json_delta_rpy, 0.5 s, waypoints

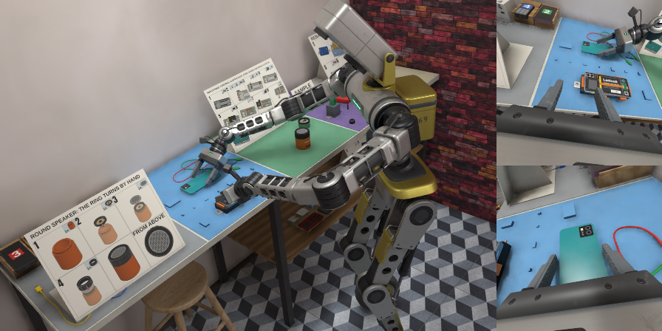R 676 -279 21, 66 49 -57, 60 -80 0, 83. L 584 13 126, 45 -69 -56, -84 -54 -1, 60. Base. Camera 577 1449 1125, -5 -85 -53, -98 14 -13

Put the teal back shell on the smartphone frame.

{"right": {"position": {"x": -0.1, "y": -0.1, "z": -0.3}, "rotation": {"roll": -0.1, "pitch": 0.0, "yaw": 0.0}, "grip": 0.68}, "left": {"position": {"x": 60.0, "y": 46.3, "z": 15.6}, "rotation": {"roll": 0.3, "pitch": 0.5, "yaw": -3.1}}, "base": {"forward": 0.1, "left": 0.0, "turn_left": 0.0}}
